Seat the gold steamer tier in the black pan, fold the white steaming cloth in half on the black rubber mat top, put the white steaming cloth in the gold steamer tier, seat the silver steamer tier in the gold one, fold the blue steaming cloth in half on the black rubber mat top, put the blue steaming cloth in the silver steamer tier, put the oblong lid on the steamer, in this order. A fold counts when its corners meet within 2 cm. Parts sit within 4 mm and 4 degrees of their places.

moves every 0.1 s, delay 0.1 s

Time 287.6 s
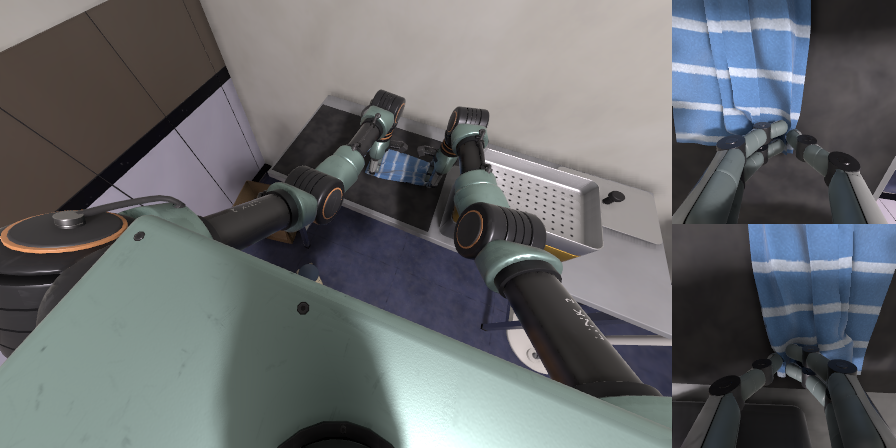C563 R579650367501600503530496595003t500489647i512510648m488508648e565583288 L532651380500600502470502405000t500511648i512496647m488494647e489591313

Rt500514494i500490496m500491496 Lt500496498m500505500
Rt500524487i500482491m500483491 Lt500484493i500509496m500508496
R499502498t500530481i500476487m500477488 L500502502t500474486i500517491m500516491
R499497498499501500500t500528482m500478488 L501497503501501499500t500466479i500522486m500521487
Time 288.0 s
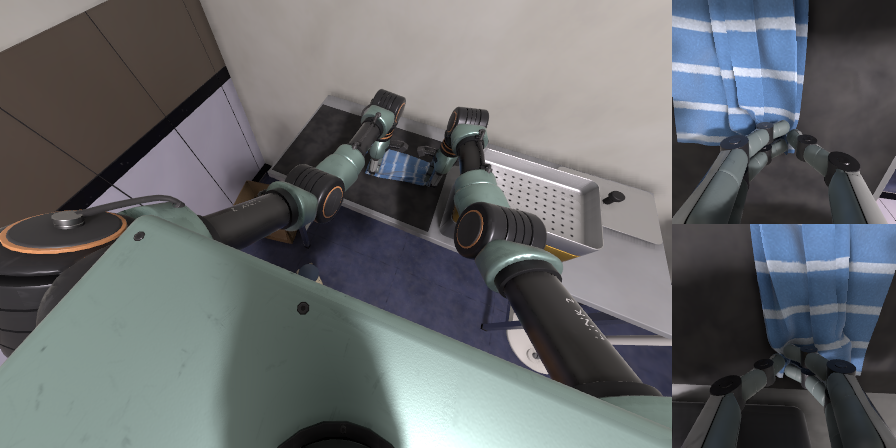C563 R579650367501600503530497595000t500493645i512507646m488507646e565583287 L532651380500600502470502405000t500510647i512498647m488497646e489591313

R500487499500502500500t500527483i500479489 L502486506502503499500i500522487
R500477500502503499500m500479489 L502476506502504499500t500470481
R500471500502503499500 L503471505502503499500
R499473500502503499500 L503474505502503499500
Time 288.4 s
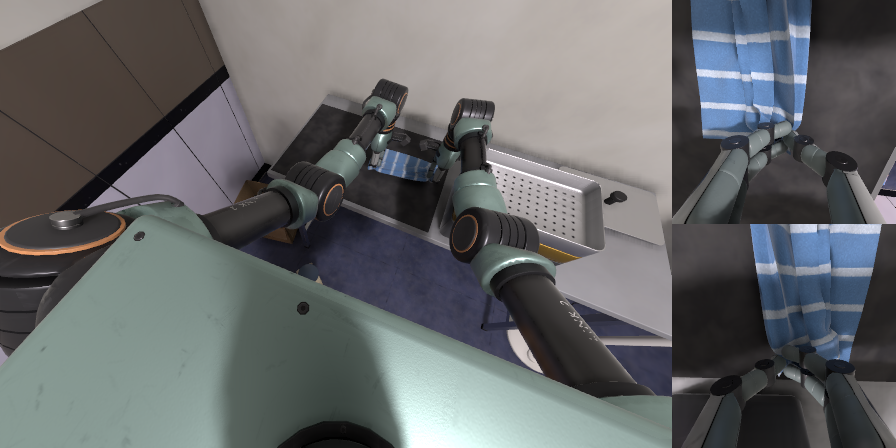C563 R579643367502600504534495594000t500494645i512506646m488507646e563585285 L533643383502600504466504406000t500507646i512500646m488497646e489589313

R499479501 L502480505502503500500i500520488
R499488500500502500500 L501488503
R500493500500501500500 L500493501
hold
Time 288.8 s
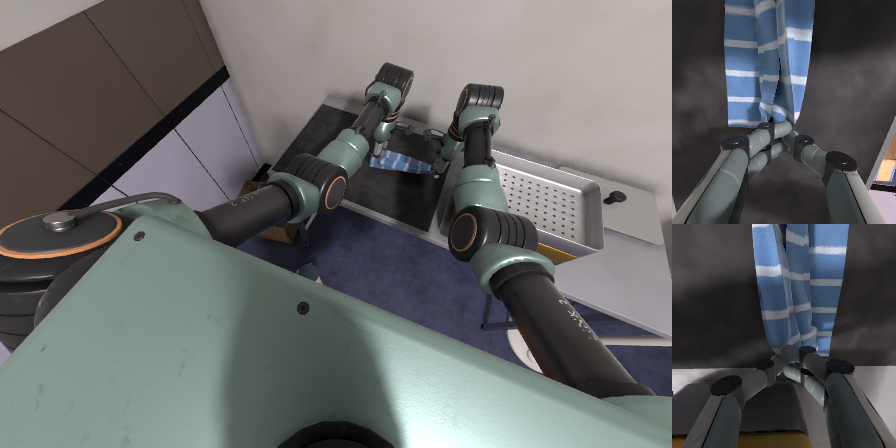C563 R579637368502600506536494593000t500494645i512506646m488507646e563585286 L534637385502600505463506407000t500507646i512500646m488497646e490586314

hold
hold
hold
R500500498
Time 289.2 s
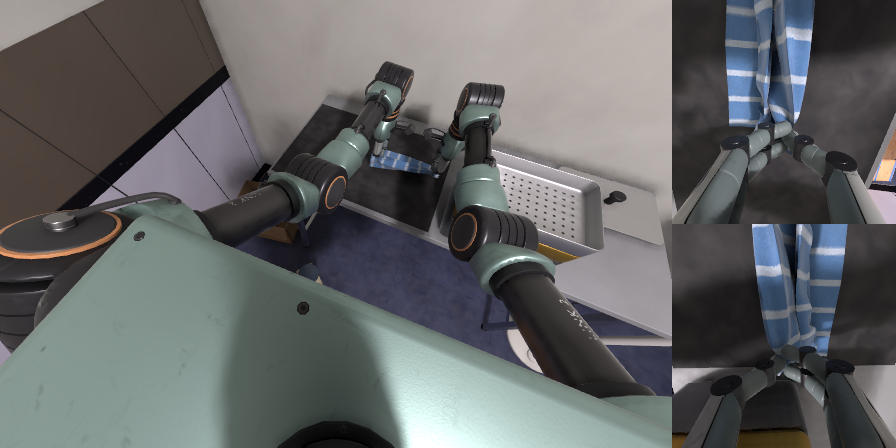C563 R579637368502600506536494593000t500494645i512506646m488507646e563585286 L534637385502600506464506407000t500507646i512500646m488497646e490586314

hold
R499500498
L499499498
R499499498
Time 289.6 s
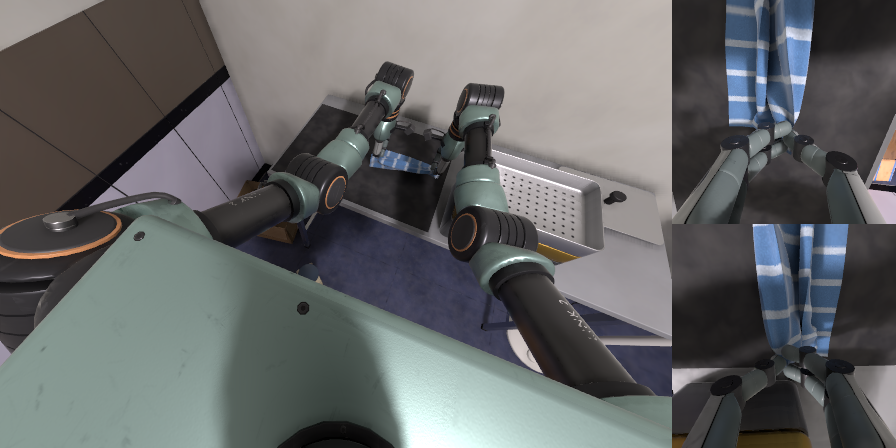C563 R578637368502600505536494593000t500494645i512506646m488507646e563585286 L534637385502600506464506407000t500507646i512500646m488497646e490586314

hold
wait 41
R500498498 L499498499
R500493499 L499494499
R500487499 L499487499
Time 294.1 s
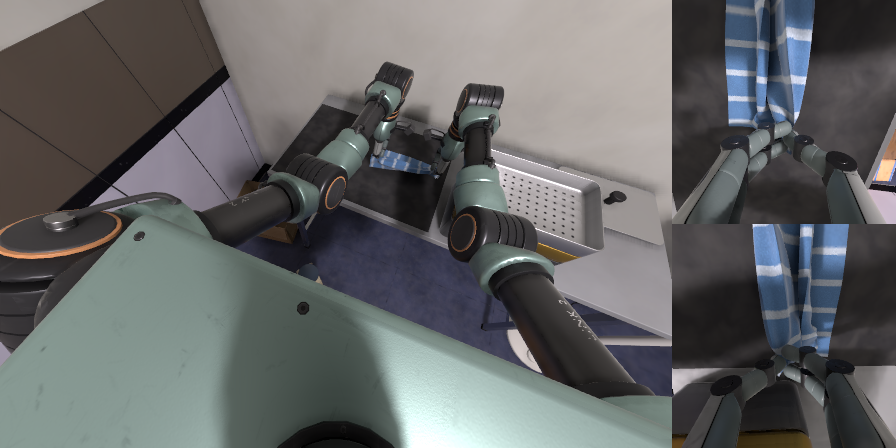C563 R579637367502600505536494593000t500494645i512506646m488507646e563585286 L534637385502600505464506407000t500507646i512500646m488497646e490586314

R500477499501500500500 L500477500501500499500
R499470499 L500470500
R499465498 L500466499
R499464497 L499464498
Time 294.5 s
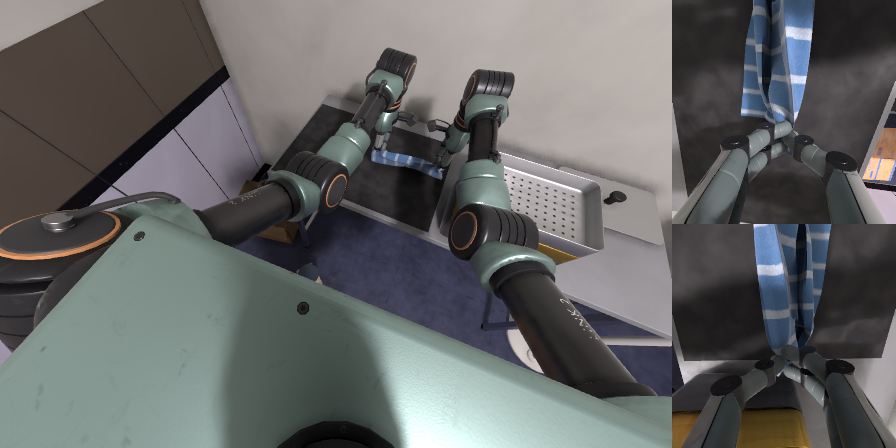C563 R579626368502600506536493593000t500494645i512506646m488507646e562583287 L534626385503600506464507407000t500507646i512500646m488497646e491583315

R499466496 L498466496
R498470495500501500500 L498469496
R498477496 L499478496
R499484497500500500500 L499485497
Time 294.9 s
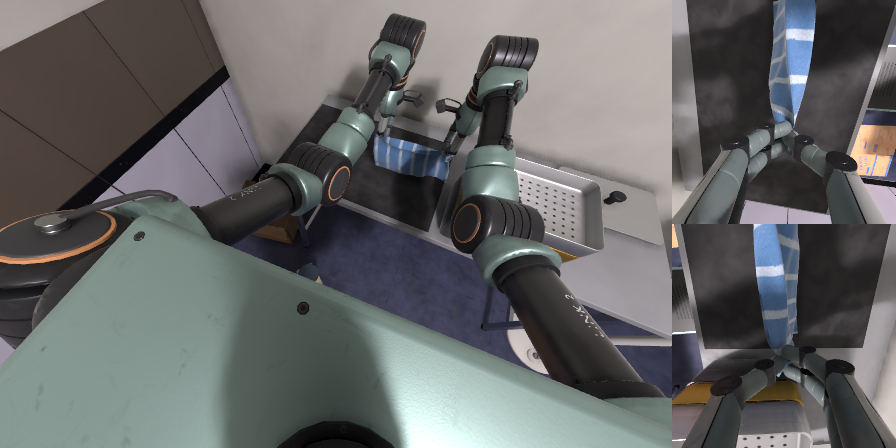C563 R578613367502600507537493593000t500494645i512505646m488507646e562579288 L533613384503600507464507407000t500507646i512500646m488497646e492580316

R500493497 L499493498
R500498498
hold
hold
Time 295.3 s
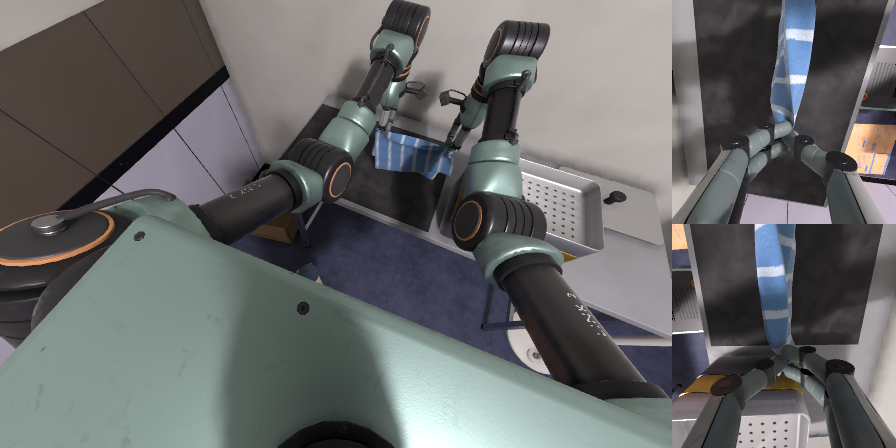C563 R578610366502600507537493593000t500494645i512505646m488507646e562579289 L533610384503600506464507407000t500507646i512500646m488497646e492579317

hold
B498501500
B488504500
L498498498501501500500 B473508499
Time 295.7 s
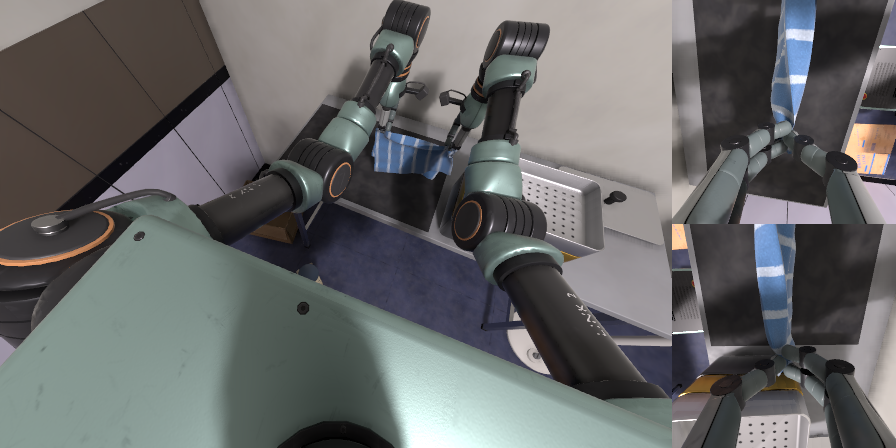C563 R578610366502600506537493593000t500494645i512505646m488507646e561579287 L533610384503600506464507407000t500507646i512500646m488497646e491579315

L496496495 B463511499
B463511499
B473508500
B489503500
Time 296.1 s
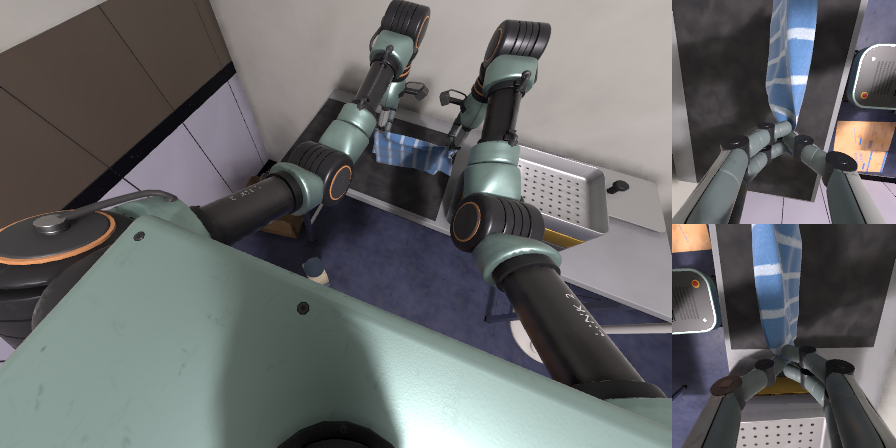C563 R578609366503600507537492593000t500494645i512505646m488507646e563579289 L534609384503600508463508408000t500507646i512500646m488497646e493580317

hold
hold
hold
hold
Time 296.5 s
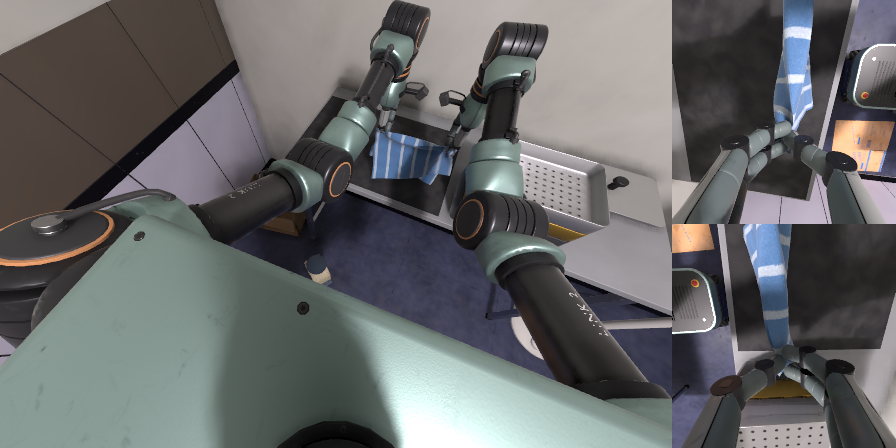C564 R578611366502600506537494593000t500494645i512505646m488507646e561579287 L533611384502600506463507407000t500507646i512500646m488497646e491579315

hold
hold
hold
hold
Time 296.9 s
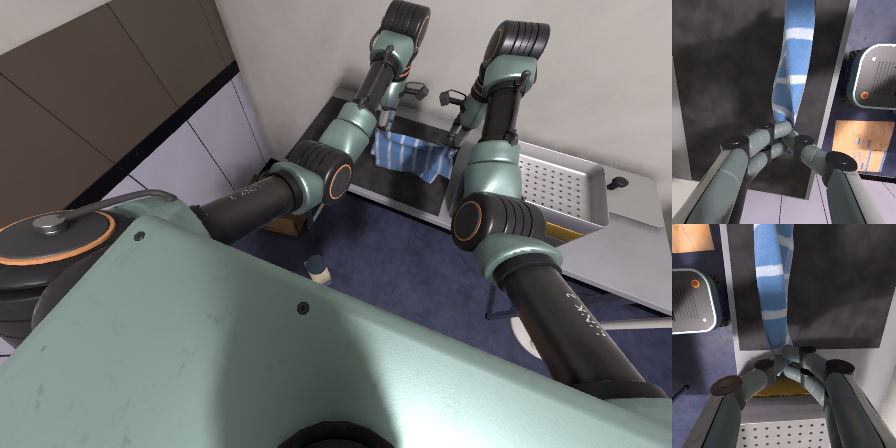C563 R578610366502600507537493593000t500494645i512505646m488507646e563579289 L533610384503600507463508407000t500507646i512500646m488497646e493580317

hold
hold
hold
hold
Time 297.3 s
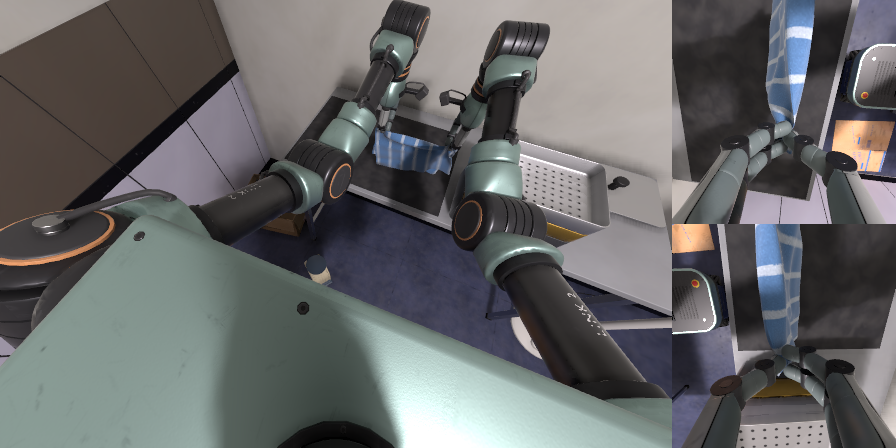C563 R578610366502600507537493593000t500494645i512505646m488507646e562579288 L533610384503600507463508407000t500507646i512500646m488497646e492580316

hold
hold
hold
hold
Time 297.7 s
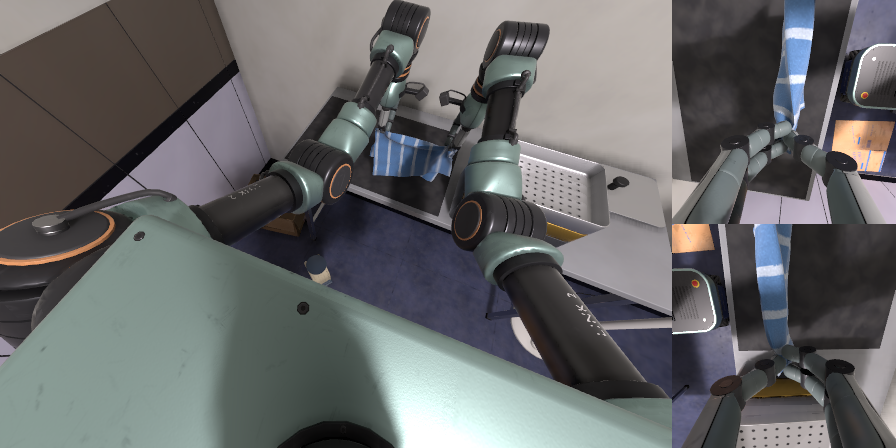C563 R578610366502600506537493593000t500494645i512505646m488507646e562579288 L533610384503600507463507407000t500507646i512500646m488497646e492580316

hold
hold
hold
hold
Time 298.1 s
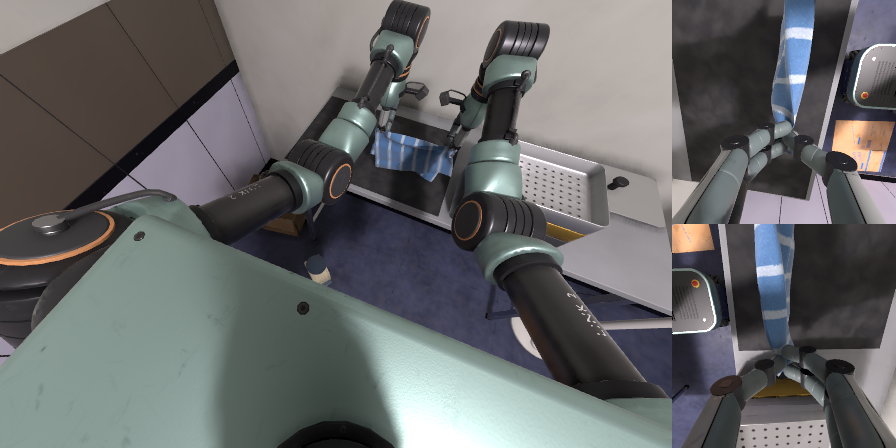C563 R578610366502600507537493593000t500494645i512505646m488507646e562579289 L533610384503600507463508407000t500507646i512500646m488497646e492580316

hold
hold
hold
hold
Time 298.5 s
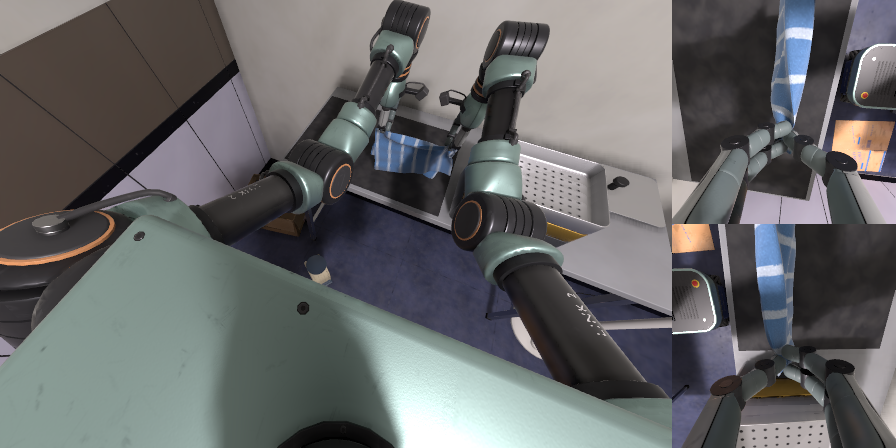C563 R578610366502600507537493593000t500494645i512505646m488507646e562579289 L533610384503600507463507407000t500507646i512500646m488497646e492580316

hold
hold
hold
hold
